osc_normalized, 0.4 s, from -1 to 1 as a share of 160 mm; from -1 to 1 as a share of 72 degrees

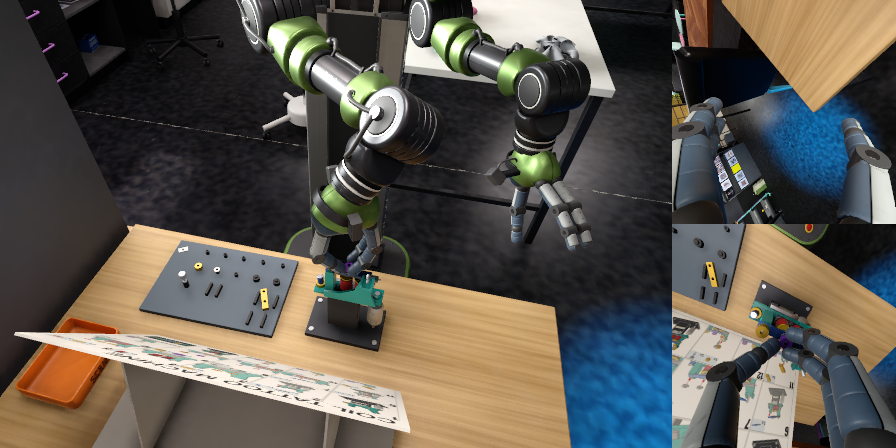R 545 103 1023, -2 5 -100, -49 87 5, 3, tips 0 -12 145, 12 10 147, -12 4 145. L 413 404 1008, 61 33 -72, -63 -34 -69, 126, tips 0 75 145, 12 -74 147, -12 -74 147. Base. Camera 952 165 1533, -68 -13 -72, -20 98 1

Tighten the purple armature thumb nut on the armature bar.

[0.003, 0.007, 0.005, -0.001, -0.001, 0.509, 0.87, 0.000, 0.004, 0.001, 0.000, 0.000, 0.000, 0.000, 0.016, 0.002, 0.000, 0.000, 0.000, 0.000, 0.000, 0.000, -1.00, 0.000, 0.000, 0.000, 0.000, 0.000, 0.000, 0.000, 0.000, 0.000, 0.000, 0.000, 0.000]
